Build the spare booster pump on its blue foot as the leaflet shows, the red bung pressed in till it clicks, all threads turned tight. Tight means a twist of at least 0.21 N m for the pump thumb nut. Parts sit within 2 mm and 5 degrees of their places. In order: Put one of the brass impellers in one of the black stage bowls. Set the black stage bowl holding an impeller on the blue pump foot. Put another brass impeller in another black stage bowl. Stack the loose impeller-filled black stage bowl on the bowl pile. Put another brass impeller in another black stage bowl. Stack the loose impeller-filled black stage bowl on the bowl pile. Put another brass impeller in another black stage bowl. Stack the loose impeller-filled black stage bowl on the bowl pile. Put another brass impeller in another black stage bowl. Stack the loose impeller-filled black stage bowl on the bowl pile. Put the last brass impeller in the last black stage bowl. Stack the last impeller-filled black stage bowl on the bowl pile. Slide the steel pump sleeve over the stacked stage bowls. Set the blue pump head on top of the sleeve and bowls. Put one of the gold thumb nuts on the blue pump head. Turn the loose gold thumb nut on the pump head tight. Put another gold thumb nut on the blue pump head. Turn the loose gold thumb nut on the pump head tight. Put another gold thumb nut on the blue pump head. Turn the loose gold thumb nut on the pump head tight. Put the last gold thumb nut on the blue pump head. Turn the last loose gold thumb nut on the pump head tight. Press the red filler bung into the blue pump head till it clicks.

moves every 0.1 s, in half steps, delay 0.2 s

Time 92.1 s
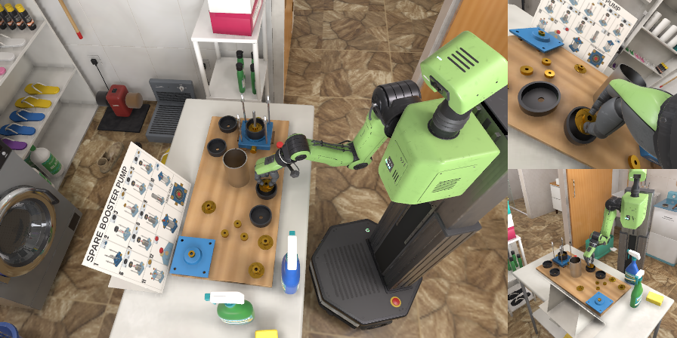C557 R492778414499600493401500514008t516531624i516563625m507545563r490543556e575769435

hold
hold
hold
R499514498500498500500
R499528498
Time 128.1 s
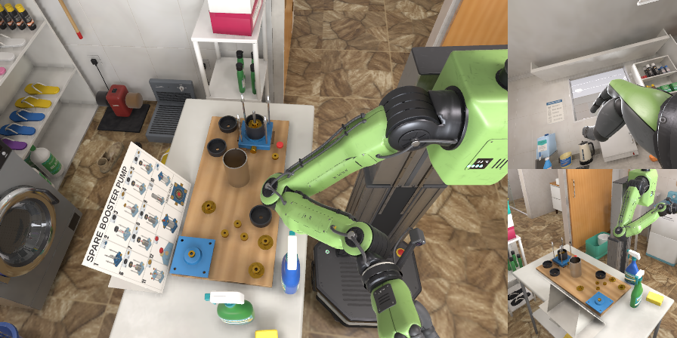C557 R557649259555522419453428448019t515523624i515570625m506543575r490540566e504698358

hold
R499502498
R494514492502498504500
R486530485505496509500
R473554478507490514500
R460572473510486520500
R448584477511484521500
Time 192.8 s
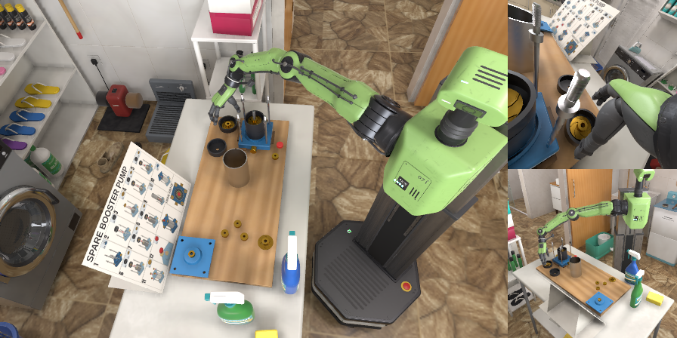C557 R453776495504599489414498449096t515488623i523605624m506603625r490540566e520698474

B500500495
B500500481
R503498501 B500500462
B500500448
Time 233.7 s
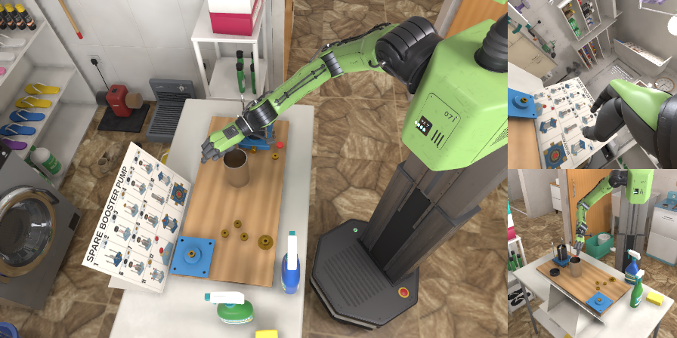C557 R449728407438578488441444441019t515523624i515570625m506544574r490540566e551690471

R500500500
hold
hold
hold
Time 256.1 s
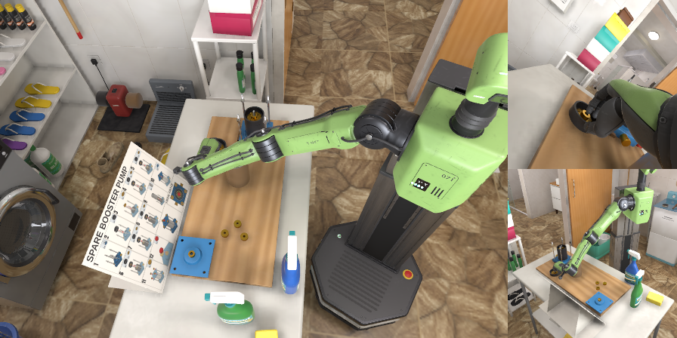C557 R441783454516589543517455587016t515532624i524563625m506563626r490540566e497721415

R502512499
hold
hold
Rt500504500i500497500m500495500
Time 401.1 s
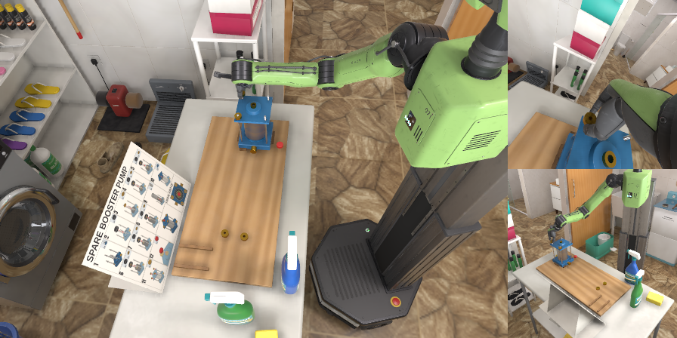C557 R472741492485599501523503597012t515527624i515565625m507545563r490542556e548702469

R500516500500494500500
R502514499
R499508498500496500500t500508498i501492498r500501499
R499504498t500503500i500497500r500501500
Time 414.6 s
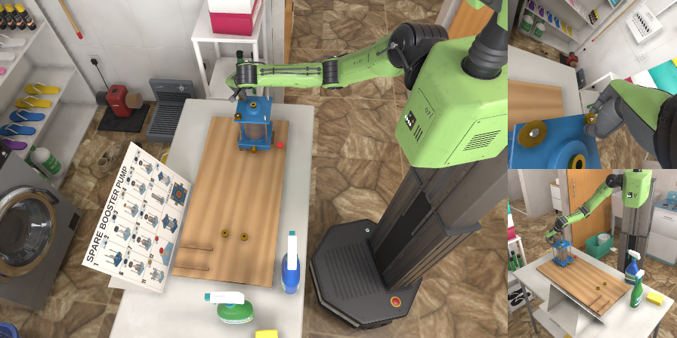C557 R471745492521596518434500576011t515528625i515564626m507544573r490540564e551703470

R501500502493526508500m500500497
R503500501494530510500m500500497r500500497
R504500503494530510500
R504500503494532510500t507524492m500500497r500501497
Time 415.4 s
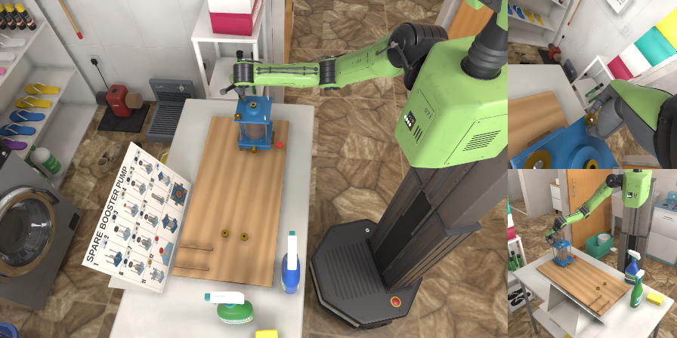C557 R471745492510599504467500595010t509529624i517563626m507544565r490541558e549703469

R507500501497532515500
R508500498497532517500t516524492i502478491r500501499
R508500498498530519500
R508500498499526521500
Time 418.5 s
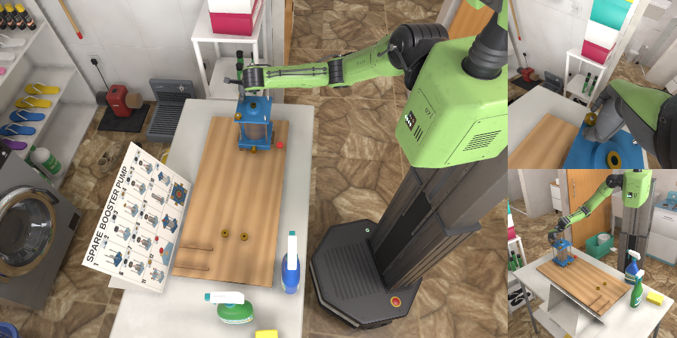C557 R471744492473596503510500599022t515521624i515572625m507543574r490540565e556704472

R502500499498500487500t501506499i501494499m500500499r500500499
R497500499497494481500t500502500i500498500m499500500r500500501
R496500500499488476500t501507499i501493499m500500499r500500499
R496498500498482474500t500498501i500503501m500500501r500500501
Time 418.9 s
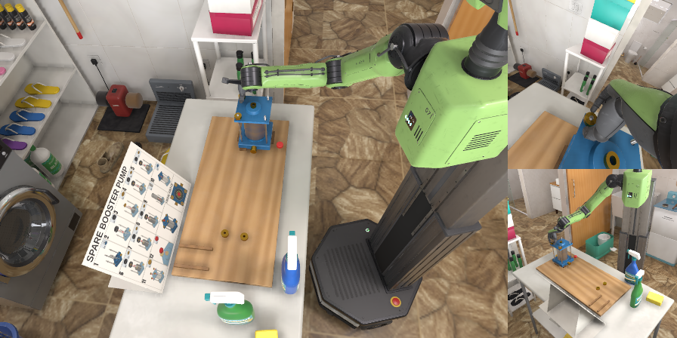C557 R472745492479598502510500600017t515524624i516569625m507543574r490540565e555704471

R496498500499476476500t500497501
R497500499501474479500i499504501
R497500499502472481500i499501500
R499500498503470483500
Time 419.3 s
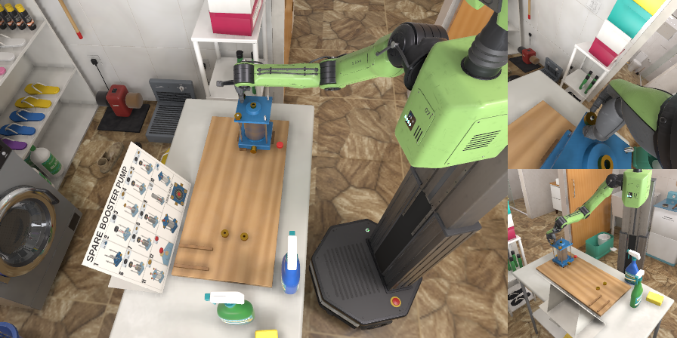C557 R471745492497600500495500600019t515523624i516571626m506543574r490540566e549703469

R497500499503470485500
R497500499503472487500
R499500498504476489500
R500500500504484494500
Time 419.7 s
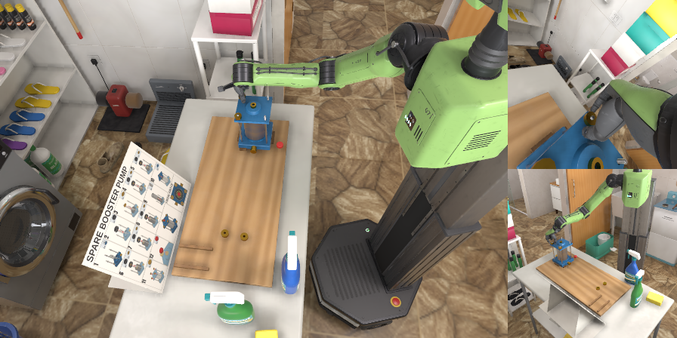C557 R471745492509600502473500596020t515522625i515571626m507543574r490540566e549703469

R500500500501492497500
R500500500502496499500
R499500498500498500500
hold
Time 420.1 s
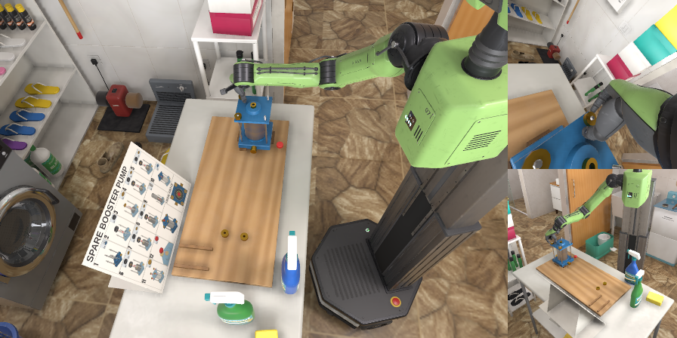C557 R471745492513599505463500593020t515522625i515571626m507543574r490540566e549703469

Rt500506500i500495500
Rt500512500i501488500
Rt500508498i501493498m500500499r500500499
Rt501516495i502484495m500500497r500500497
Rt503524491i504476490
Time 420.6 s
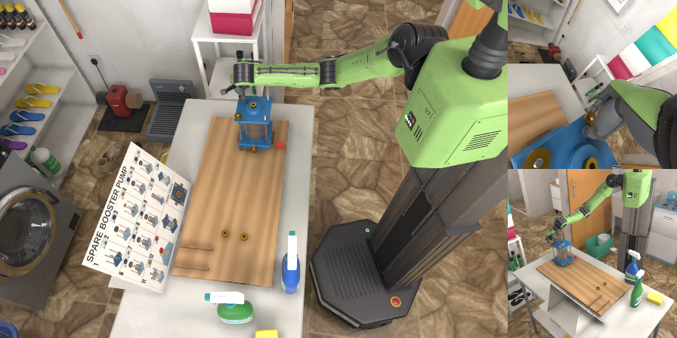C557 R471745492513599505463500593014t515527625i515567626m507543574r490540566e549703469

Rt503526491i504475491m500500497r500500497
Rm500500497r500500497
R500498500499506503500m500500497
R500498500498514505500t502524491i503475490m500500497r500500497
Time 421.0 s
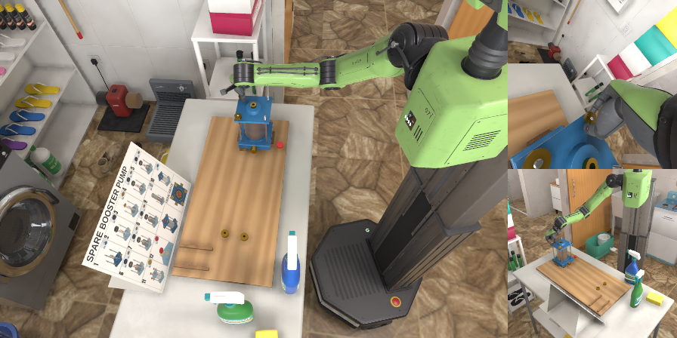C557 R471745492513599505463500593009t515530624i516565625m507543571r490540563e549703469

R503500501498522510500m500500497r500500497
R503498501497528513500
R504498500497532515500t505525491m500500497r500501497
R506498499497532517500
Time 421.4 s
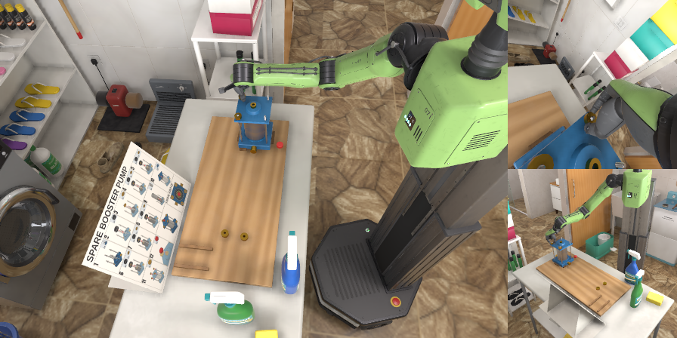C557 R471745492509600503472500596009t513530624i515564625m507544568r490540559e549703469

R509498500498532519500
R509500500499530521500t509525491i504476491m500501498r500501499
R510500497500526522500
R510500497500520522500t512525491r500502499
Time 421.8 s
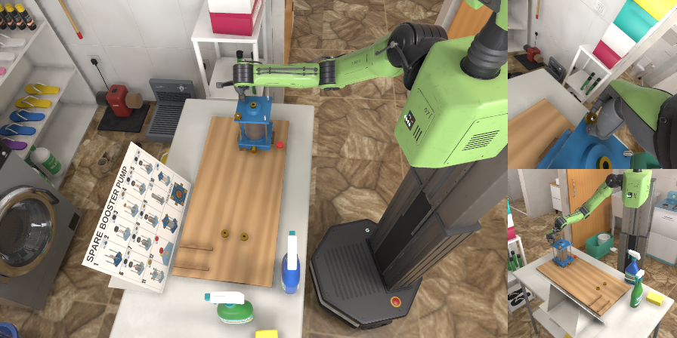C557 R471745492496600500494500600009t509530624i515564625m507544565r490541557e549703469

R510500497501514515500
R508500498501508511500t514525491
hold
Rt516526490i504477491
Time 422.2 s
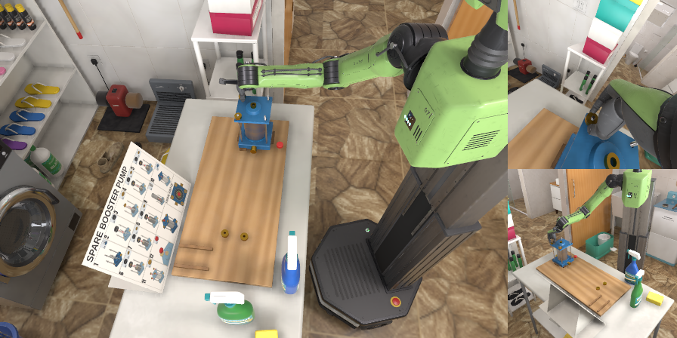C557 R471745492481598501508500600009t508530623i515565625m507545563r490543556e553704470

hold
hold
R502498499500500500500
Rt516525490
hold
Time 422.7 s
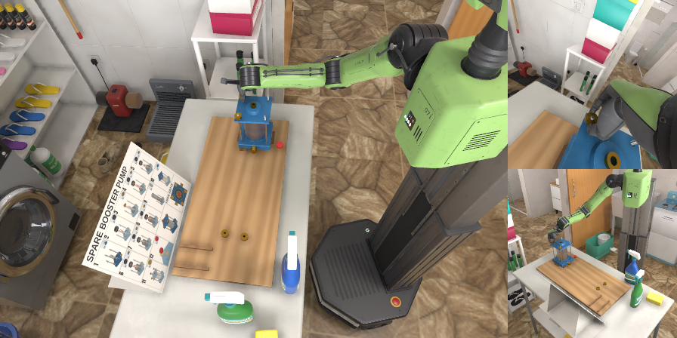C557 R471745492479598502509500600009t509530623i516565625m507545563r490543555e554704471

hold
Rt511516496i502486496
Rt502503500i500498500
Rt500499500i500501500
Rt500498500i499502500
R500500500t501497500i500503500
Rt502493500i500505500m500500502r500499502
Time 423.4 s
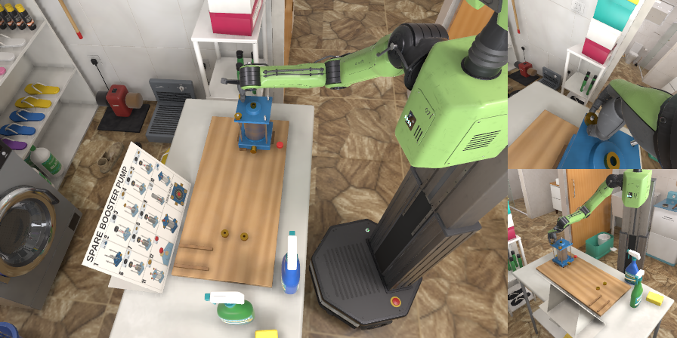C557 R471745492479598502509500600012t508529623i516567626m507545563r490543555e554704471

Rt505493501i500506500m500499506r500499505
Rt505495501i499502500m500498507r500499505
Rt504499501i499500500m500499507r500499505
Rm499500505r500499505
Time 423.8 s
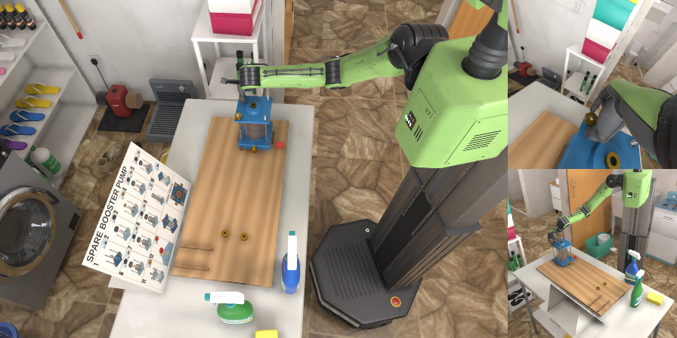C557 R471745492479598502509500600021t511522624i516572626m507544567r490542559e554704471

Rt501501500r500499504
Rr500499503
Rt501500500m500501501r500499502
hold
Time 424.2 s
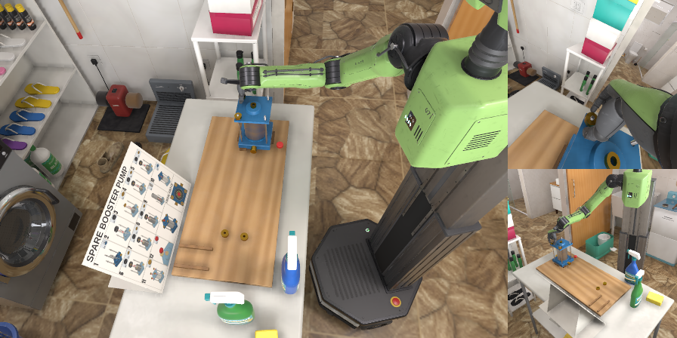C557 R471745492479598502509500600021t514522624i515572626m506543573r490541565e554704471

Rm500500501
R502500499499500498500m500500501
R502500499500498491500
R502500499499492485500
R497500499498484479500
R496498500499478476500
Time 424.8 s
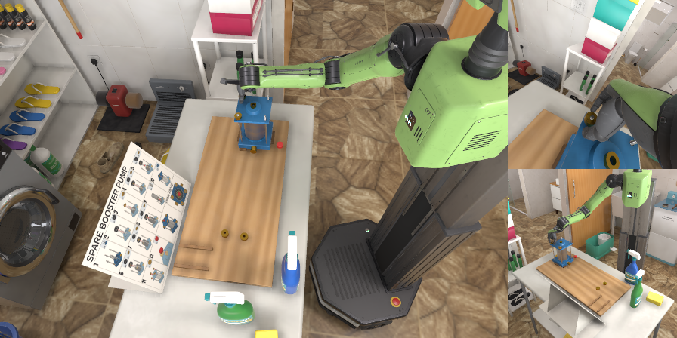C557 R472745492481598501509500600021t515522625i515572626m506543574r490540566e553704470

R498498501500474478500t500501500
R498500501502470481500
R497500499503468483500
R497498499503470483500
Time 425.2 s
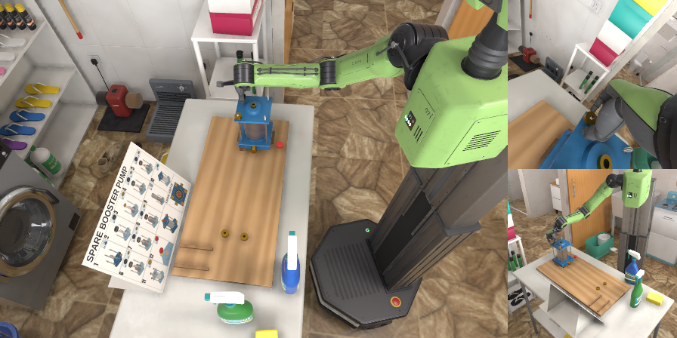C557 R472745492498600500494500600021t515522625i515572626m506543574r490540566e549703469

R497500499503472485500
R497500499504476489500
R499500498504482494500
R500500500501490497500
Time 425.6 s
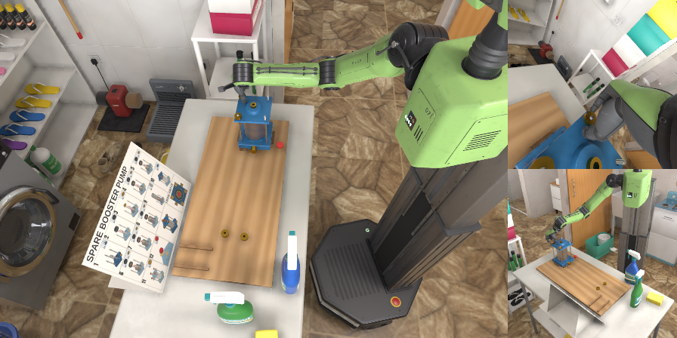C557 R472745492510599502472500596020t515523625i515572626m506543574r490540566e549703469

hold
R500500500500500500500
Rt500503500i500497500
Rt500511500i501489500
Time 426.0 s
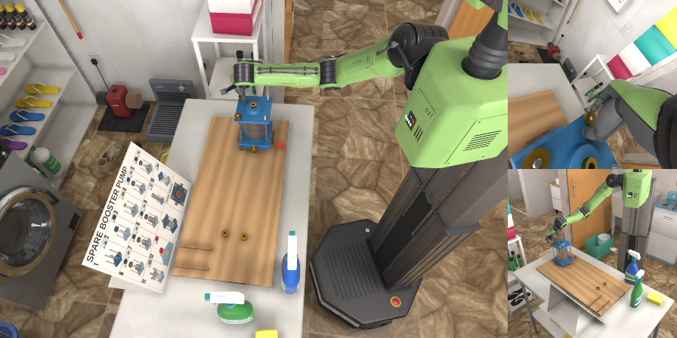C557 R472745492513599505463500593020t515523625i515572626m506543574r490540566e549703469

Rt500505499i500494499
Rt501515496i502486496m500500497r500500498
Rt502522492i503478491r500500497
Rt503526491i504475491m500500497
Rt502525491m500500497r500500497
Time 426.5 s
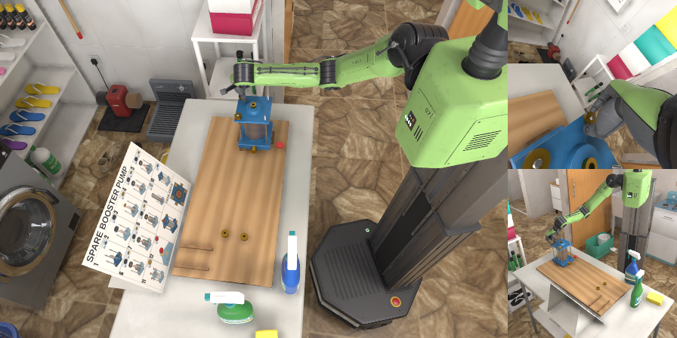C557 R472745492513599505464500593010t515529624i516565625m506544573r490540565e549703469

R502498499499504503500m500500497r500500497
R499498498498512505500m500500497
R500500500497520508500i502475490m500500497r500500497
R502500499497526513500
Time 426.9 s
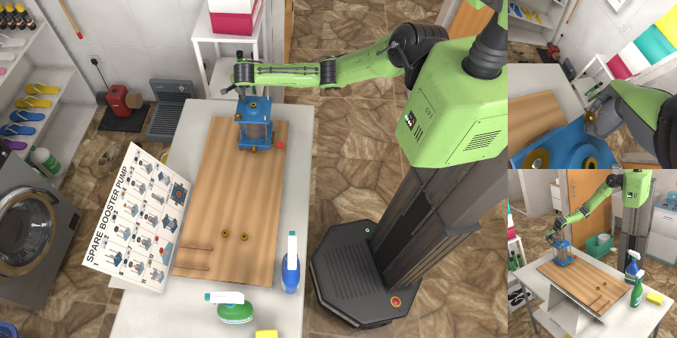C557 R472745492512599505465500594009t516530624i517565625m506544569r490540562e549703469

R502498499497530515500t504524491i502476490m500500497r500501497
R504498500497532517500
R506498499498532519500t507524491m500500497
R508500498499530521500t509525491m500501498r500501499
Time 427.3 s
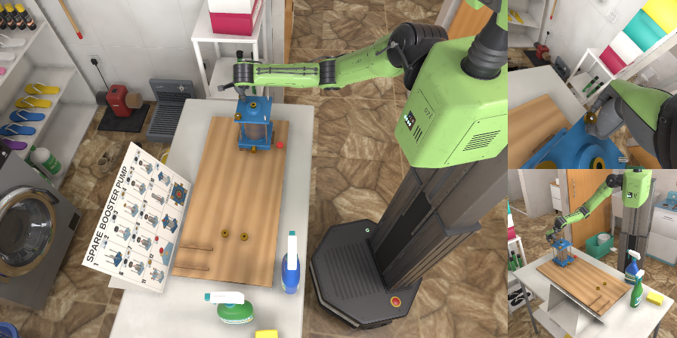C557 R471745492504600501482500598009t512530624i516565625m506544566r490541558e549703469

R510500497500526522500
R510500497500522522500
R510500497500514518500t513525491i503477491r499501499
R507500496501508511500
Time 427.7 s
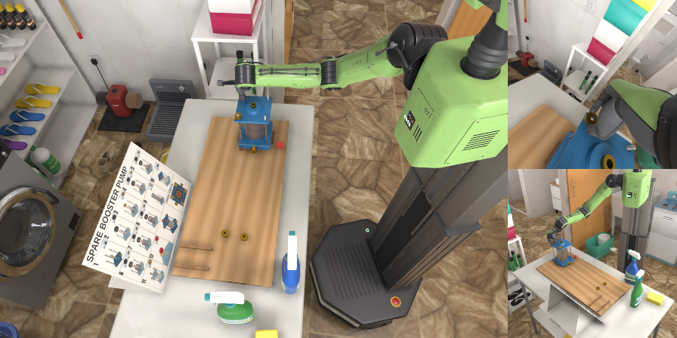C557 R471745492486599501505500600009t508530623i516564625m506545563r490542557e552704470

hold
Rt515525491
hold
hold
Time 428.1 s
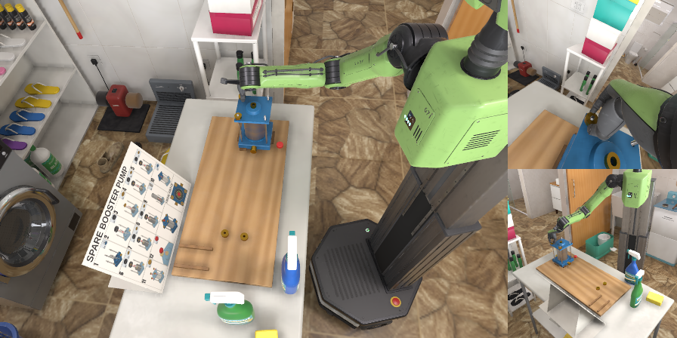C557 R471745492479598502509500600009t508530623i515565625m506545563r489543556e554704471

R502498499500500500500t516525491
hold
Rt517526491i504477492
hold
R500500500500500500500t518526490
hold
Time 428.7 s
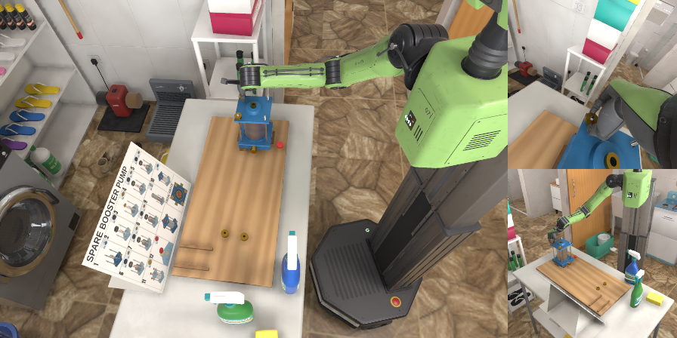C557 R471745492479598502508500600009t509530623i516565625m506545563r489543556e554704471

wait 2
Rt513521493i502481493
Rt505508498i500492498
Rt500499500i500501500
Rt500498500i500502500
Rt501497500i500503500
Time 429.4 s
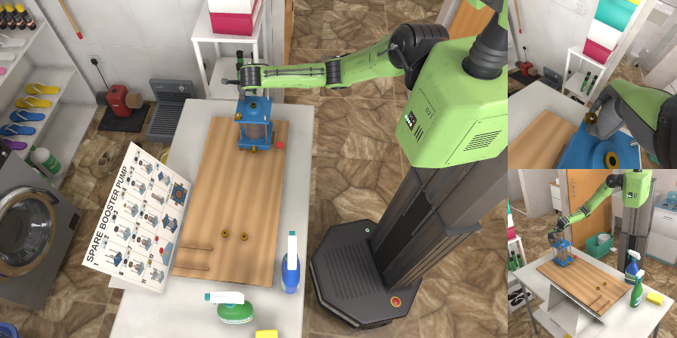C557 R472745492479598502507500600010t510530623i516565625m506545563r489543556e554704471

Rt502496500i500504500
Rt504493501i499506500m500499504r500498504
Rt505493501i499503500m500498507r501497506
Rt505495501m500498508r501498508
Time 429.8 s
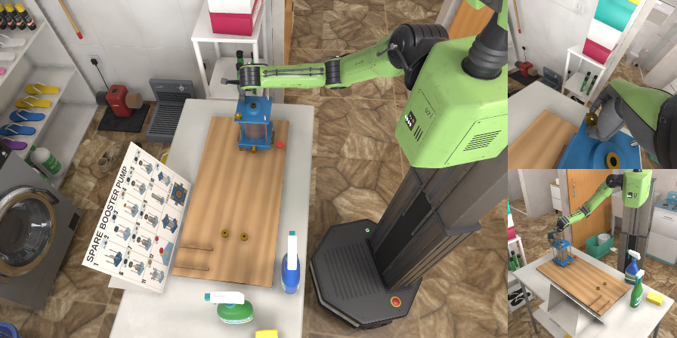C557 R471745492479598502508500600015t509527623i516569625m506545563r489543556e554704471

Rt504497500m500500506
Rt503499500m500501504r500500504
Rt501500500
Rt499502500
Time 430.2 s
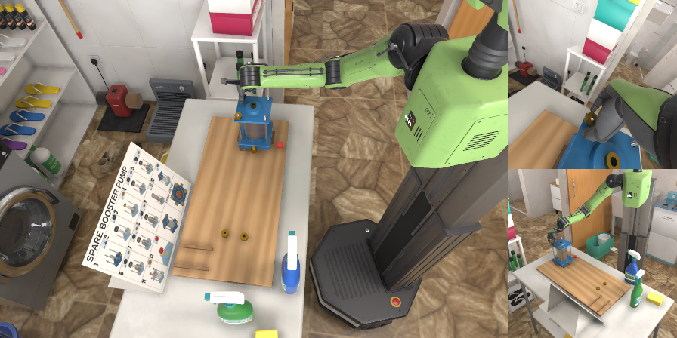C557 R471745492479598502508500600022t515520624i515572625m506542571r490540564e554704471

Rm500500501r500500501
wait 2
R502500499499500494500
R503498496498498487500t500501500
R501500497500490482500
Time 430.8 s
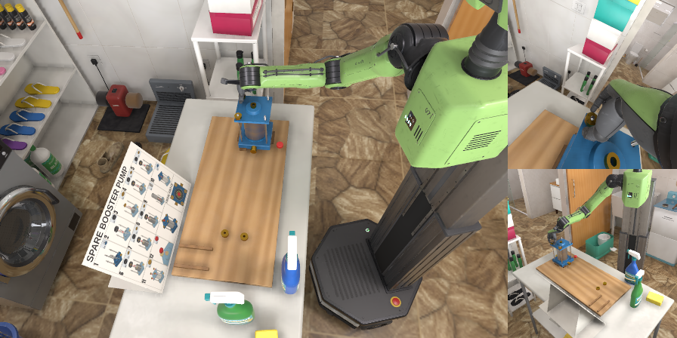C557 R471745492480598502508500600021t515522624i515572625m506543574r490540566e553704471

R498500501500482478500
R498498501500476478500
R498498501500472478500
R497498499502470481500
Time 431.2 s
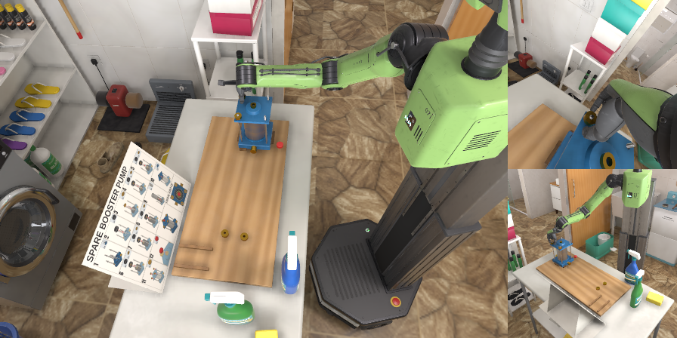C557 R472745492491600500501500600020t515522624i515572625m506543574r490540566e550703469

R497500499503468483500
R498500501503470485500
R498500501503474487500
R497500499503482492500
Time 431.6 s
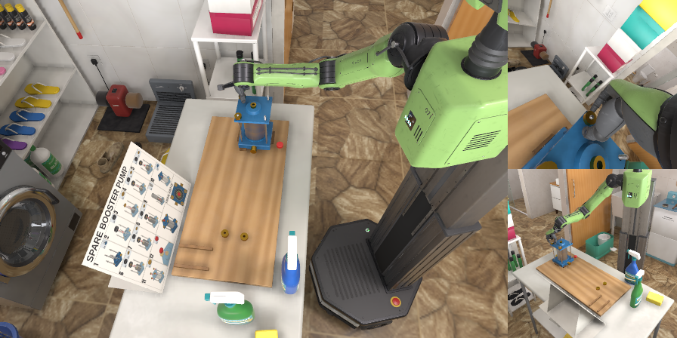C557 R472745492506600501479500598020t515522624i515572625m506543574r490540566e549703469

R499500498503488496500
R499500498502494499500
hold
hold
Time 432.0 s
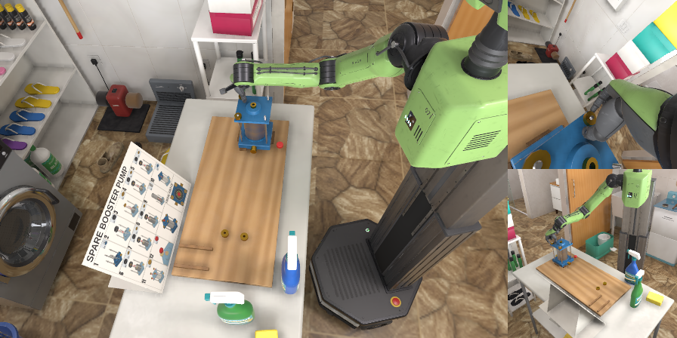C557 R472745492513599505465500594020t515522624i515572625m506543574r490540566e549703469

Rt500503500i500497500
Rt500511500i500489500
Rt500511500i500488500
Rt500505499i500494499
Rt501512496i502487495m500500498r500500497
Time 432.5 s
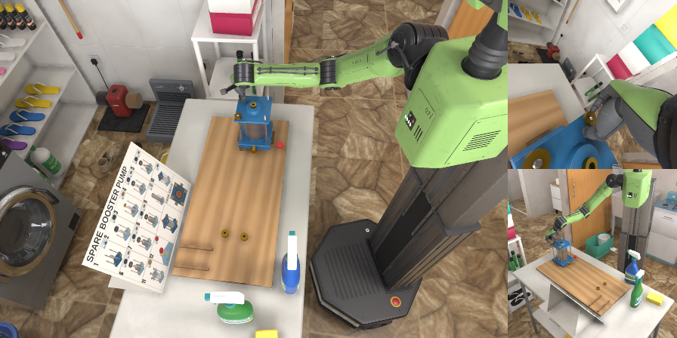C557 R472745492513599505464500593015t515526624i515569626m506543574r490540566e549703469

Rt502521492i504478491m500500497
Rt502525491i504476490r500500497
R502498499499506503500t502526490i504475490m500500497r500500497
R502498499498512505500t502525491m500500497r500500497
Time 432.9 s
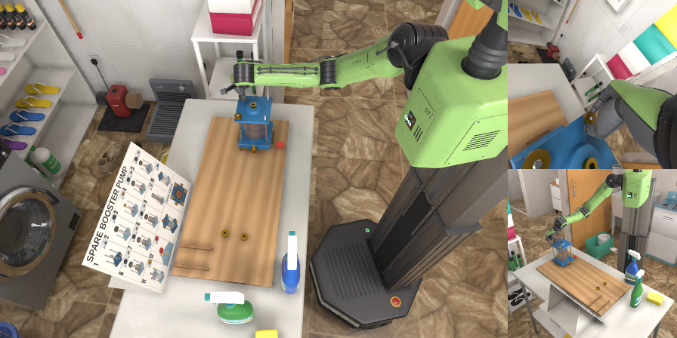C557 R472745492513599505464500593010t515529624i515565625m506543572r490540564e549703469

R503498501497520508500m500500497r500500497
R504498500497528513500m500500497r500500497
R506498499497532515500
R506498499497532517500t506525491m500500497r500501497
